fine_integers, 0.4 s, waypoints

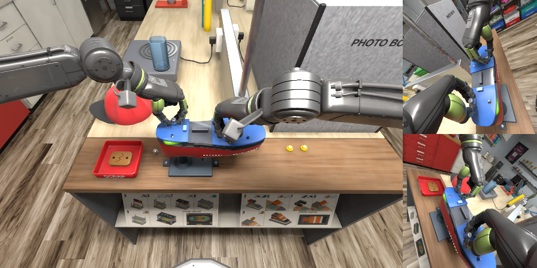R 413 -63 1005, 3 2 -100, 82 57 4, 11, tips 13 34 124, 24 61 126, 7 60 125, -10 41 57, -21 41 52. L 469 76 1004, 0 -3 -100, -42 90 -3, 11, tips 16 -33 123, 24 -61 125, 6 -58 125, -10 -40 59, -21 -39 54. Base. Head 0 50. Camera 100 0 1388, 64 0 -77, 0 -100 0
41303,-6259,100508,14435,27742,543,1120,1337,3421,12403,2385,6059,12572,668,6022,12482,-973,4091,5748,-2134,4059,5219,46888,7552,100444,6826,-30601,540,1083,1556,-3322,12341,2376,-6059,12500,613,-5751,12459,-962,-4024,5909,-2106,-3931,5357,0,0,0,-9,8723

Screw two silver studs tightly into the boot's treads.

41305,-6129,100409,23476,20468,348,0,1937,5121,11903,2168,4958,12189,620,5283,12157,-980,4123,5687,-2094,4062,5189,46896,7523,100450,-4896,-30806,591,0,1548,-4336,12134,2271,-5273,12307,628,-5273,12275,-1001,-4127,5696,-2117,-4059,5105,2,23,2,-4,8722
